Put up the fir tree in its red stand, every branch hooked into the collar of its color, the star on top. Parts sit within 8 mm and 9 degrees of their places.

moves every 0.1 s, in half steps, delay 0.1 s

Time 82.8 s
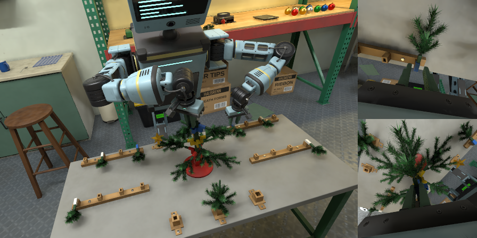C534 R501621418508598519415497552011e421575420 L562676491493596526403500476030e625588513

R502506506 L499508498
R501510502 L499508498
R500512500 L500506500
R500512500 L500506500
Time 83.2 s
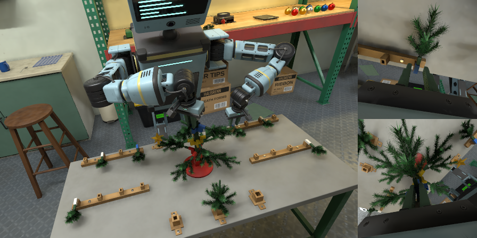C534 R502623419508598519415497552011e422576420 L562678490493596526403500476030e624589512

R500510500 L500508500
R500512500 L500508500
R498512501 L500506500
R498512501 L500506500
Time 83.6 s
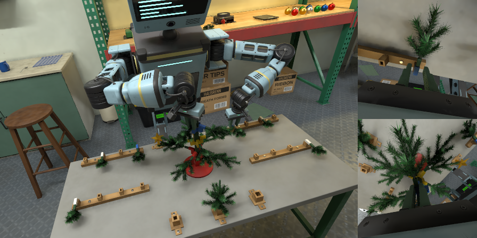C534 R502626419508598519415497552011e422577420 L562679490493596526403500476030e624590512

R500510500
R500510500 L500502500
R500508500
hold
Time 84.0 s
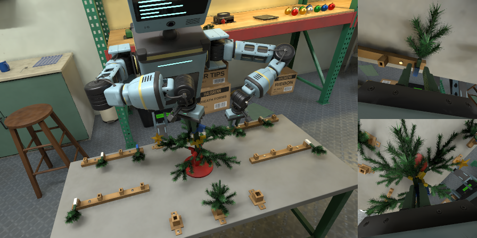C534 R502628419508598519415497552011e422578419 L562680491493596526403500476030e624590511

hold
R500500500500500500519 L500500500500500500470
hold
hold
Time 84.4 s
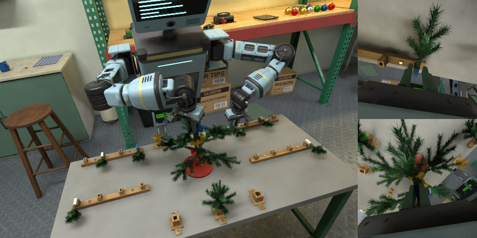C534 R502628419508598519415497552019e421579419 L562680491493596526403500476017e624590511

hold
R500498500 L500498500
R499490498 L500492500
R500480497 L500482500
